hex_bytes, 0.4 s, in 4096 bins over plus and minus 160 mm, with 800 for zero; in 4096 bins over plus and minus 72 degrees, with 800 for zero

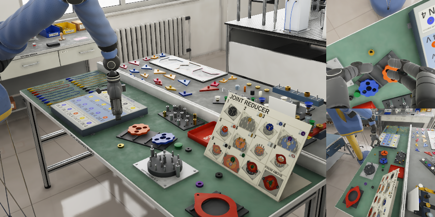R -255 763 1622, 0 100 0, -18 0 98, 34, tips 0 -30 159, 15 26 160, -15 26 160. Base. Camera 905, -2 41 91, 100 6 0

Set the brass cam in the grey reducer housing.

826622ACC8098068CACC380080F7FE8007F37FD8007F37FD800800800
